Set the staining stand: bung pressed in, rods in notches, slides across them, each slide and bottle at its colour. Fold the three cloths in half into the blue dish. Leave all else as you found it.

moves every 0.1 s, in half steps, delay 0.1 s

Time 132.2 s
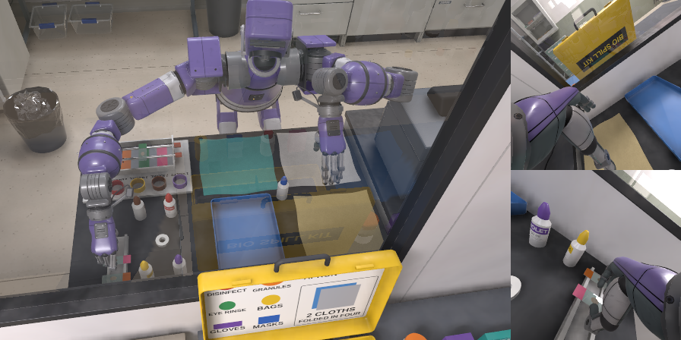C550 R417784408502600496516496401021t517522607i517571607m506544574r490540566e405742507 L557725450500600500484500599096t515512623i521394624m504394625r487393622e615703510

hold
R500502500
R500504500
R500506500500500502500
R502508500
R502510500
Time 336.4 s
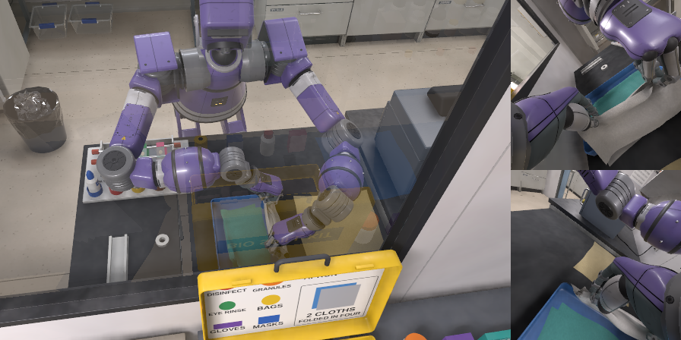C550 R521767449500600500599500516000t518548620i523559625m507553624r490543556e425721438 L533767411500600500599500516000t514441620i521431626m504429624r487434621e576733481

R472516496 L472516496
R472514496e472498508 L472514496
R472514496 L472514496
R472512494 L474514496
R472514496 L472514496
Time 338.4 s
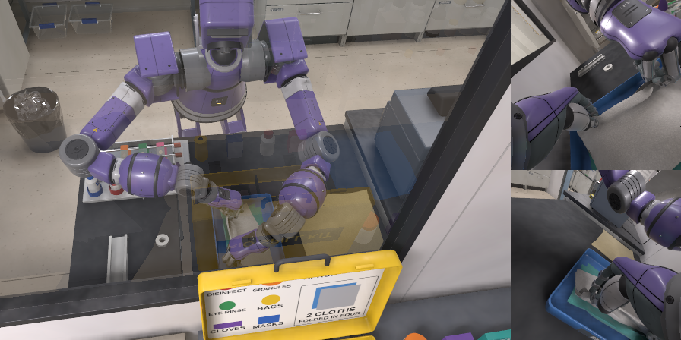C550 R494779445500600500599500516000t518548620i523559625m507553624r490543556e398724449 L505779407500600500599500516000t514441620i521431626m504429624r487434621e559738475

hold
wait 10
Rt500513494i498488496m499492496 Lt504487493i499517495
Rt499499500i500497499m499501499r500498503 Lt502505500i499510497m501502500r500498500
Rt498482503i500508500m499513501r500499505 Lt501527504i500502499m500500501r500496500
Rt497475504i500512500m500518501r500497507 Lt502531504i500497500m500499501r500495500
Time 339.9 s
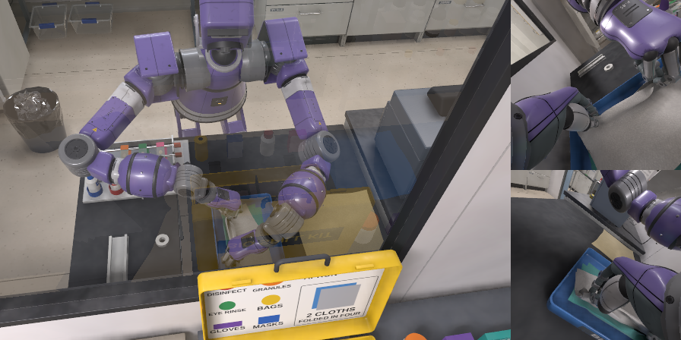C550 R493780445500600500599500516000t518547620i523559625m506554624r490543557e397724450 L505780407500600500599500516000t514442620i521432625m504430624r487433621e559738474

Rt498477504i500513501m500515502r500498507 Lt501530503
Rt499489502i500506501m500507501r500499505 Lt500516501
Rt500497500 Lt499507500
hold
hold
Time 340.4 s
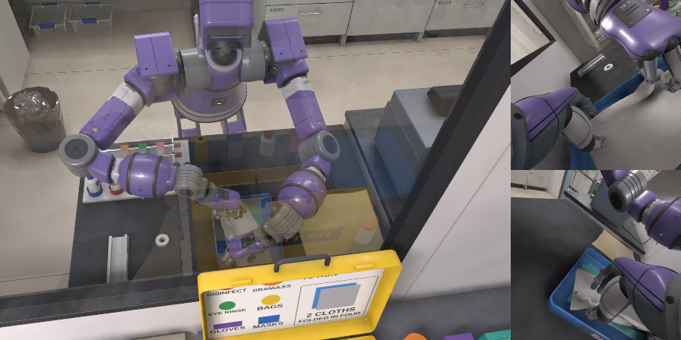C550 R493780445500600500599500516034t515522625i523571626m506572625r490540566e397724450 L505779407500600500599500516033t515477625i521429625m504429625r487428621e559738474

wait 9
R498496500 L498498500
R494492498 L494494500
R490488498 L488488498
R488486498 L486484498
R486480498 L486480498
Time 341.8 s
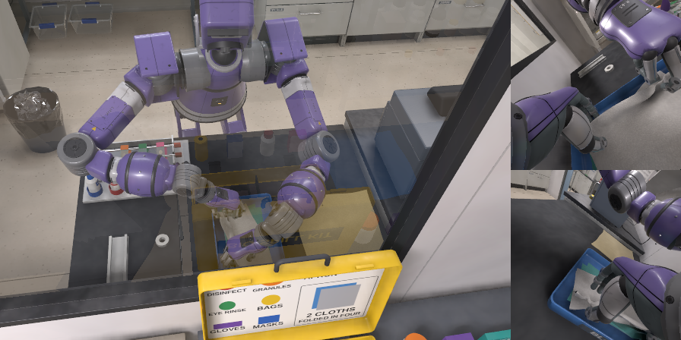C550 R492778444500600500599500516034t515522624i523571626m506572625r490540566e396723450 L504778407500600500599500516034t515478624i521429625m504429625r487428621e558737474

R486476498e486480504 L486476498
R492472498 L490472498
R498470498 L496470498
R500468500 L500468500
R500470500 L500470500
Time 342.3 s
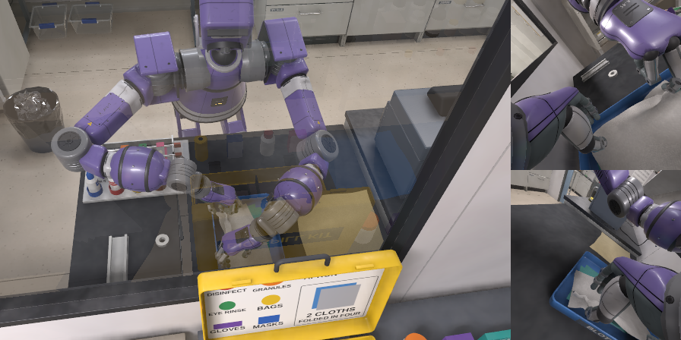C550 R490772444500600499599500516034t515522624i523571626m506572625r490540566e394719451 L501772406500600499599500516034t515478624i521429625m504429625r487428621e557735472

R500474500 L500472500
R500478500 L500476500
R500482500 L500482500
R500488500 L500488500
R500494500 L500494500
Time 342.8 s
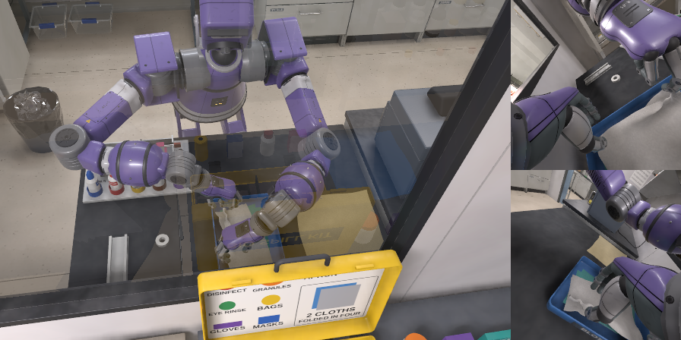C550 R490765444500600499599500516034t515522624i523571626m506572625r490540566e394717451 L501765406500600499599500516034t515478624i521429625m504429625r487428621e558732471

hold
hold
R504504500t500503500i500495500m500497500 L502504502t500496500i500503500m500502500r500503500
R508508498t500505500i500493500m500495500 L506508504t500494500i500508500m500508500r500508500
R514512498t500505500i500493499m500495500 L510512504i500505500m500504500r500505500
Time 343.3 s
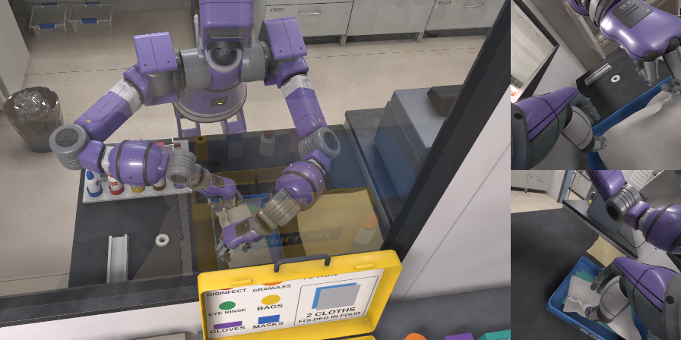C550 R490765444500600500599500516030t515524624i523568626m506570626r490540566e394716450 L501765407500600500599500516030t515476624i521431625m504430625r487430621e558732471

R520516496500502500500t500505500i500494499m500495500 L514516506500502500500t500495500i500505500m500505500r500505500
R524520496t500504500m500495500 L518520510t500496500i500504500m500504500r500504500
R528522496t500504500m500496500 L520524512t500499500i500501500m501500500
R530524494500500498500t500503499i500499500m500498499 L522526512t500492498i499505499m500502500
R530524494t501510497i500495499m500495498r500500498 L522524510t500498500i500501500
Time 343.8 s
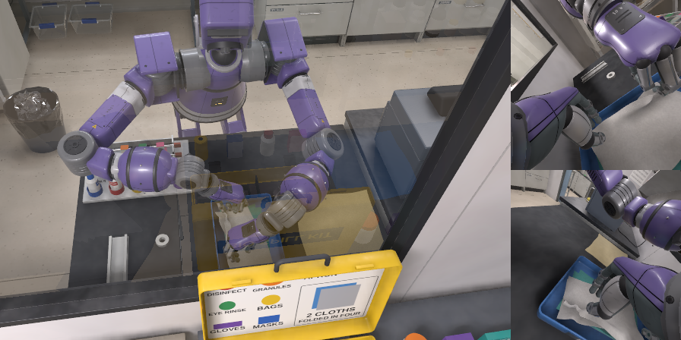C550 R496770443500600500599500516016t515531624i523561625m506562625r490540566e399719448 L505770409500600500599500516018t515470624i521437625m504436625r487438622e561735474

R530524494t500501500i500501500m500499500r500501500 L524526512t500495499i500503499
R530524496500500500500t500505499i500499499m500497499r500500499 L522526512t500502501i500499500
R526526496t499496502i500503501m500502501r500500501e526508488 L518528510
R520528496 L512528506
R512528496 L506526504
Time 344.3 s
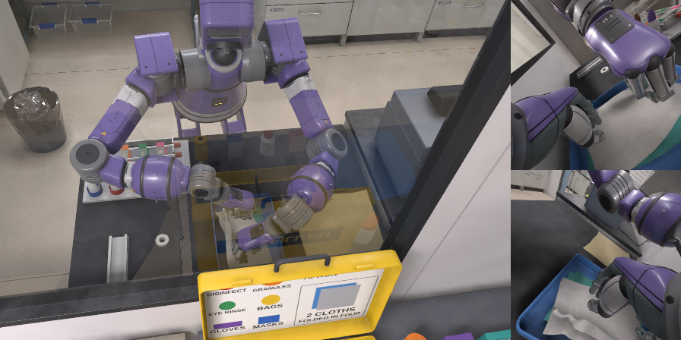C550 R503776442500600500599500516011t515534624i523561625m506560625r490540566e406723444 L511777412500600500599500516013t515467624i521439625m504438625r487438621e565739478

R504526500t500499500 L502524502
R502520500 L502520500
R500514500 L500514500
R500508500
hold
